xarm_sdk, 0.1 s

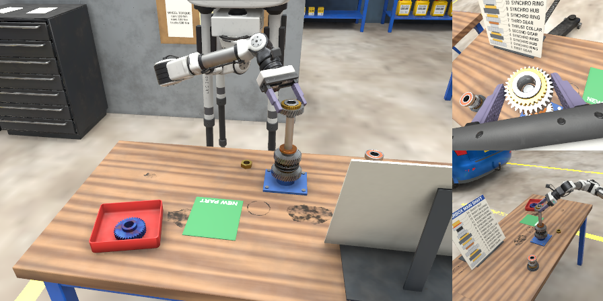R 756 245 281, 66 48 -58, 58 -81 0, 74. Base. Camera 1751 242 726, -84 -16 -52, -18 98 -2
arm.set_servo_cartesian([756.5, 245.0, 280.7, -179.7, -54.8, 35.5])
arm.set_gripper_position(575)
base.move(0.0, 0.0, 0.0)

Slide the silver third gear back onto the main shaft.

arm.set_servo_cartesian([755.5, 244.9, 261.8, -180.2, -55.2, 35.9])
arm.set_gripper_position(491)
base.move(-0.1, 0.1, 0.0)
